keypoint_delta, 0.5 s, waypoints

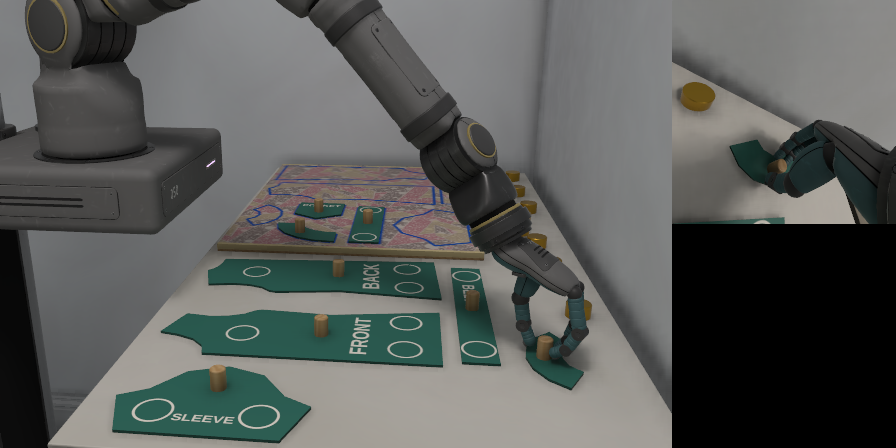R 220 343 659, 0 100 0, 81 0 -59, 18, tips 13 23 104, 18 54 105, 3 54 105. Base. Camera 365, 0 31 95, 100 0 0

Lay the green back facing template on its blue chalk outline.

R500504500515500488485500510t500505500i500492500m500492500 B500500500
